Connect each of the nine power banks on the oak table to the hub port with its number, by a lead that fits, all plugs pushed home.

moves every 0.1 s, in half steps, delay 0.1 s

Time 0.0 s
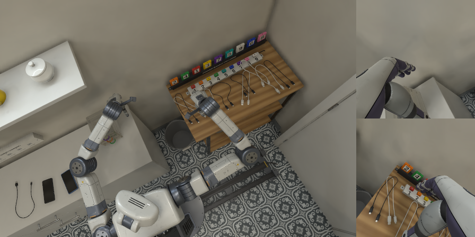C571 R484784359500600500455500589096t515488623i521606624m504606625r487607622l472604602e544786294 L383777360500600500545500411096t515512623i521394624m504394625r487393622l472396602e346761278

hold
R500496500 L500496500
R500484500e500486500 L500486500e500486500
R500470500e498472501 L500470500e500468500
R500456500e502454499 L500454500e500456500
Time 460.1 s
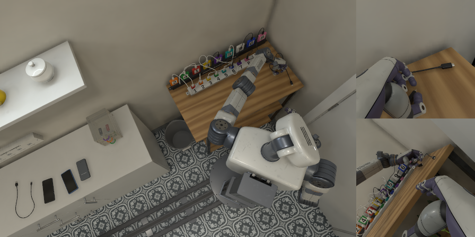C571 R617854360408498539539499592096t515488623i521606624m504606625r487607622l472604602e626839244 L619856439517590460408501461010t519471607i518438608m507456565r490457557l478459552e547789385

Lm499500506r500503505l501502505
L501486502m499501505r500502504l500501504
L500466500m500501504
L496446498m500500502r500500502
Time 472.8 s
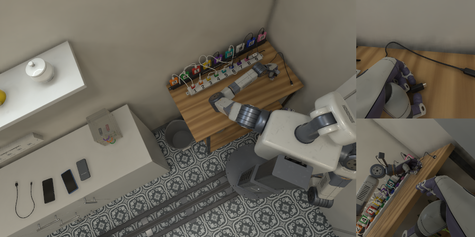C571 R616854360408498539539498592096t515488623i521606624m504606625r487607622l472604602e638832243 L612861438538590479451500413010t518471606i518436608m506457574r490460566l479461560e514824378

Lt500495500i501505500
hold
Li501505500
Li500505500
Li500505500
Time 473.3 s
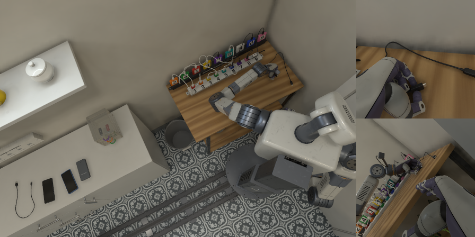C571 R616854360408498539539498592096t515488623i521606624m504606625r487607622l472604602e638832243 L612861438538590479451500413003t518467606i519440608m506457574r490460566l479461560e514824378

Lt499502500i500505500
Lt499504500i500505500
Li500505500
Li501505500
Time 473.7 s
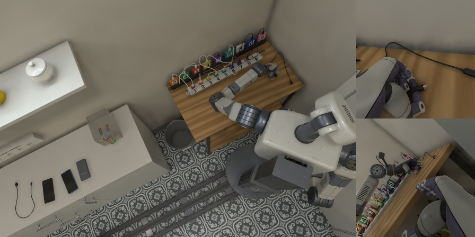C571 R616854360408498539539499592096t515488623i521606624m504606625r487607622l472604602e638832243 L613861438538590479451500413002t518468606i519446608m506457574r490460566l479461560e514824379

Li501505499
Lt500497500i501502499l500500499
Lt500492497i501505496m500500497r500500497l500500498
Lt501487495i502509493l500500497
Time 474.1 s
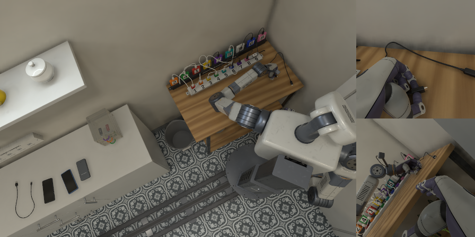C571 R616854360408498539539498592096t515488623i521606624m504606625r487607622l472604602e638832243 L612861438538590479451500413001t518468606i520449608m506457574r490460566l479461560e514824379

Lt501488495i502511493m500500497r500500497
L498506501m500500497r500500497l501500497
Lt500488494m500500497r500500497
L498498501i503512493m500500497r500500497l501499498
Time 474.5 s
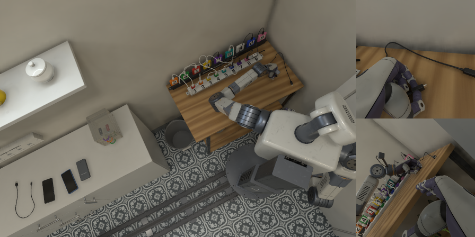C571 R616854360408498539539498592096t515488623i521606624m504606625r487607622l472604602e638832243 L612861437538590479451500413000t519466606i519448608m506457571r490460563l479461557e514824378

L498486501m500500497r500500497l500500498
L498474501
L500468500t500491495i502510494m500500497r500499497l500500498
L500474500t500495497i502507496m500500497l500499498
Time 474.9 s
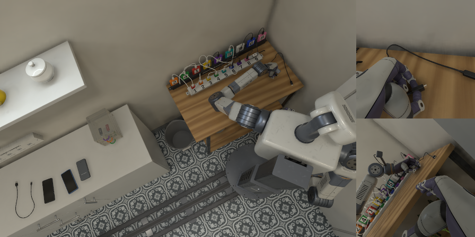C571 R616854360408498539539499592096t515488623i521606624m504606625r487607622l472604602e638832243 L612858438538590479451500413000t518466607i519448608m507457567r491460559l479461554e514823379

L500486500t500494497
Lm500499498r499499499l500499499
Ll500499499
hold
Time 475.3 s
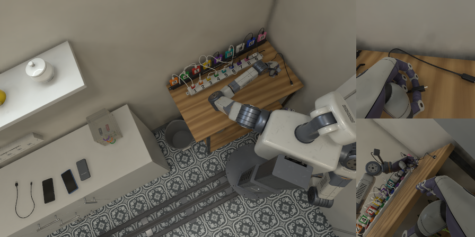C571 R616854360408498539539499592096t515488623i521606624m504606625r487607622l472604602e638832243 L612855438538590479451500413000t518466607i522448609m507456564r490459557l479459552e514822380

L500500497500502500500m500499499r500499499l500499499
L494500489500512500500
L488500482500522500500
L480500475500532500500
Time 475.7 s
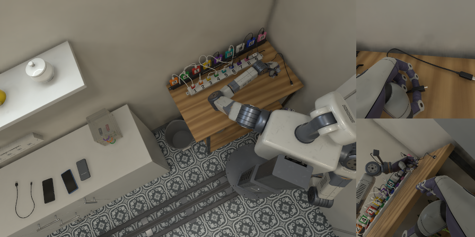C571 R616854360408498539539499592096t515488623i521606624m504606625r487607622l472604602e638832243 L612855436537590477447500415000t518466607i522448609m507455563r490458556l478458551e513822380

L479500471500536500500
L478500469500540500500
L478500466500540500500
L478500466500540500500
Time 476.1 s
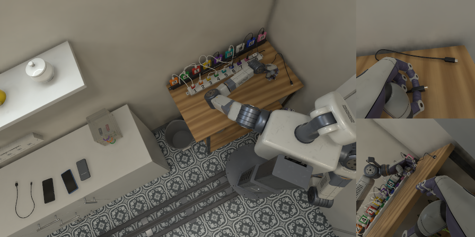C571 R616854360408498539539499592096t515488623i521606624m504606625r487607622l472604602e638832243 L608855431531590470430500429000t518466607i522448609m507455562r490458556l478458551e508818382

L478502466500540500500
L478502466499540498500
L478502466497538500500
L478500466500540500500
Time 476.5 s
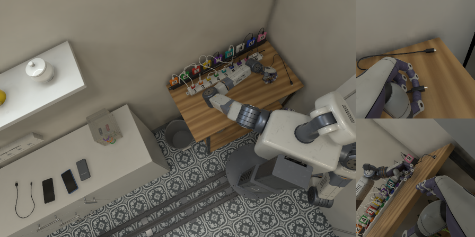C571 R616854360408498539539499592096t515488623i521606624m504606625r487607622l472604602e638832243 L602855423521590462412501453000t518466607i522448609m507455562r490458556l478458551e505815383

L479500468500540500500
L478500466500540500500
L478500466498538501500
L479500465500538500500
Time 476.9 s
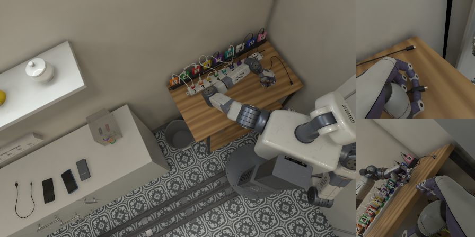C571 R616854360408498539539499592096t515488623i521606624m504606625r487607622l472604602e638832243 L597855416510590458402500478000t518466607i522448609m507455562r490458556l478458551e504813384

L485500466500536500500
L507500471
L536500481498504501500
L561500492498484501500
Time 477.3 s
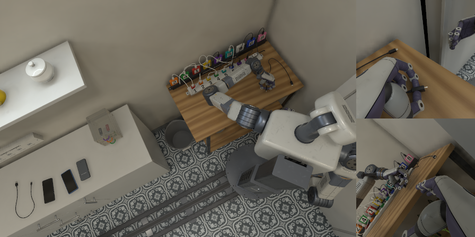C571 R616854360408498539539499592096t515488623i521606624m504606625r487607622l472604602e638832243 L596855410502590457400500497000t518466607i522448609m507455562r490458556l478458551e505813385

L573500497500472500500
L578502501500466500500
L571508502500468500500i498508495r500499500
L551520502500476500500i498507496
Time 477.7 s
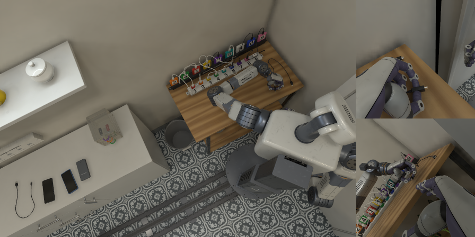C571 R616854360408498539539499592096t515488623i521606624m504606625r487607622l472604602e638832243 L610856410509590457402500480000t518466607i522448609m507455562r490458556l478458551e512817385

L528532500
L510526500502494499500t500494497
Li502508495
hold
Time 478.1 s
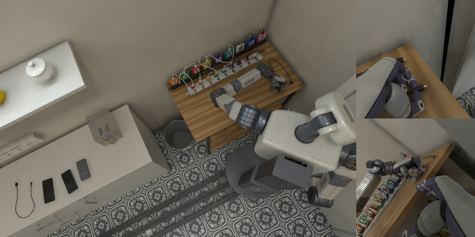C571 R616854360408498539539499592096t515488623i521606624m504606625r487607622l472604602e638832243 L616860410513590458404500471000t518466607i519448609m507455562r490457556l478458551e516820384

hold
hold
hold
Lt500496498i499505497
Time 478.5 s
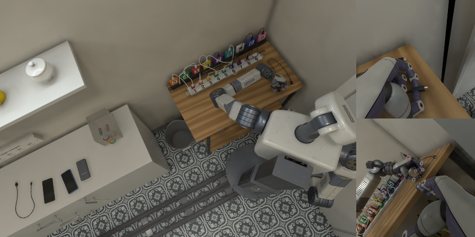C571 R616854360408498539539499592096t515488623i521606624m504606625r487607622l472604602e638832243 L616860410513590458404500471000t518466607i522448609m507455562r490457556l478458551e515820384

Lt500499500i500501500
Lt500502500i500498500
Lt500504500i501496500
Lt500507500i501489499m500501502r500501501l500501501
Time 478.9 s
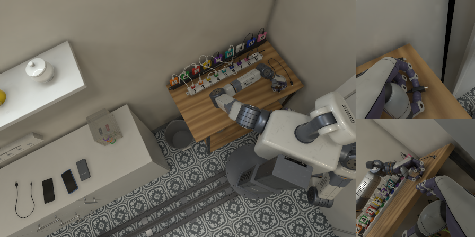C571 R616854360408498539539499592096t515488623i521606624m504606625r487607622l472604602e638832243 L616860410513590458404500471002t518467607i522446609m507455562r490457556l478458551e515820384

Lt499509499i498488499m500501506r500503503
Lt500503499i497492499r500502506l501502505
Lt500498500m500500506l500501503
Lt500496500i497500500m500500506r500500503l501501506
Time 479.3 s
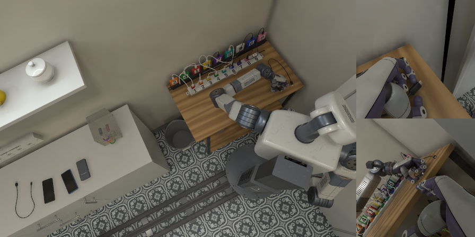C571 R616854360408498539539499592096t515488623i521606624m504606625r487607622l472604602e638832243 L616860410513590458404500471014t517475606i520435608m507456568r490460560l478460554e515820384

Lt500497500r500500502
L500494503m500500504r500500502l501501504
L498478507r500500502l500500502
L494468515r500500502l500500501
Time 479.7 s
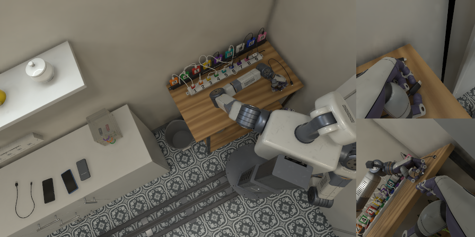C571 R616854360408498539539499592096t515488623i521606624m504606625r487607622l472604602e638832243 L616860410513590458404500471010t517471607i518435608m507456574r490460563l479461559e515820384

L492474528r500500502
L490486532
L495496522
hold
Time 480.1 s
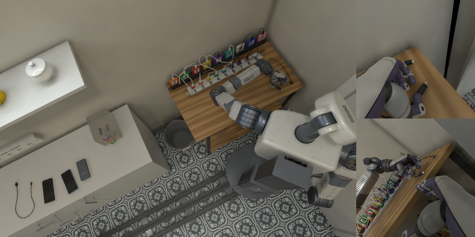C571 R616854360408498539539498592096t515488623i521606624m504606625r487607622l472604602e638832243 L614855414513590458404500471010t517471606i518435608m507456574r490460565l479461559e515818386

hold
L499500498
L499498498
L500482500
L501462502500502500500
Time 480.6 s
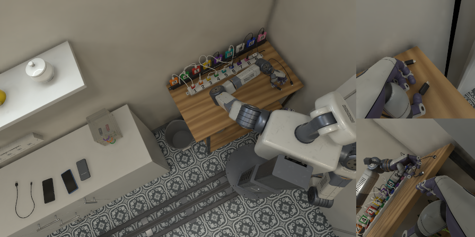C571 R616854360408498539539499592096t515488623i521606624m504606625r487607622l472604602e638832243 L614855415513590458404500471010t517471606i518435608m507456574r490460566l479461559e515817387

L519442510500504500500
L540434524500508500500
L571450540500510500500
L589482552498512501500
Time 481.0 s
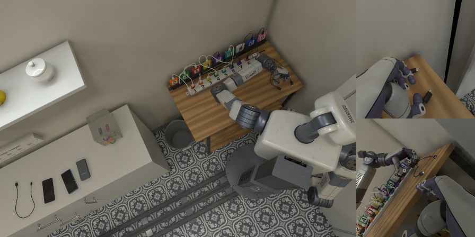C571 R616854360408498539539498592096t515488623i521606624m504606625r487607622l472604602e638832243 L617845417512590458404500474010t517471606i518435608m507456574r490460566l479461559e519815391

L586522549498512501500
L570552541500512500500
L540566524
L516558510502504499500
